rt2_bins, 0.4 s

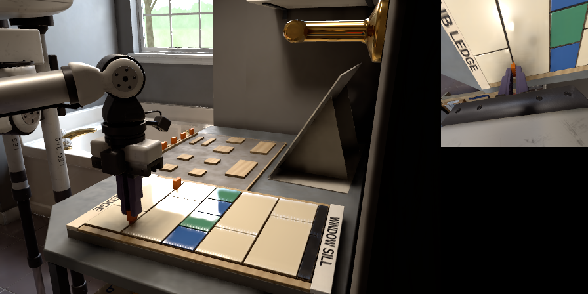R 629 8 59, 0 0 -100, 97 23 0, 8. Base. Camera 1070 -339 339, -56 77 -30, 81 58 0

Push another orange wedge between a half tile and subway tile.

0 128 128 121 128 128 128 255 128 128 128
